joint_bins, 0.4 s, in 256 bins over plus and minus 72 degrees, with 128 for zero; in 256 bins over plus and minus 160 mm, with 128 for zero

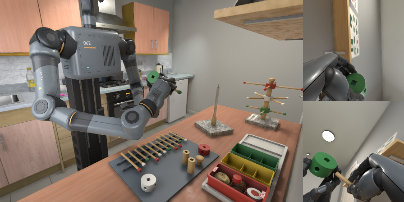R joints 24 19 -34 75 -24 60 85, 531 50 344, -10 99 -12, 29 14 95, 2, tips 16 38 123, 24 57 125, 6 56 124, -13 42 57. L joints -4 21 -41 103 22 59 93, 448 62 367, 0 -65 76, -85 -40 -34, 46, tips 17 -14 123, 26 -77 125, 6 -77 124, -14 -43 56. Torso joints 831. Base. Camera 873 -457 474, -62 72 -30, 76 65 0

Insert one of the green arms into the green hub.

127 128 128 130 128 127 128 0 128 128 128 128 128 128 128 128 128 128 128 128 128 128 128 128 128 128 128 83 128 128 128 128 128 128 128 128 128 128 128 128 128 128 128 128
